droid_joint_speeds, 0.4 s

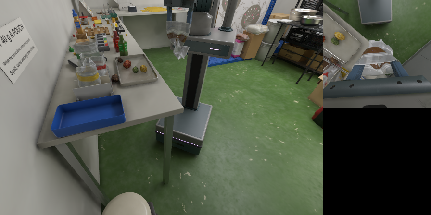R joints -13 5 -15 130 2 45 -3, 405 -9 1086, 0 0 -100, 0 100 0, 66. Torso joints 602. Base. Camera 1029 191 1236, -69 -30 -66, -40 92 0

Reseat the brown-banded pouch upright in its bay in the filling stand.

[0.19, 0.04, -0.17, -0.05, 0.01, 0.01, 0.01, 0.39, 0.000, 0.000, 0.000, 0.000]
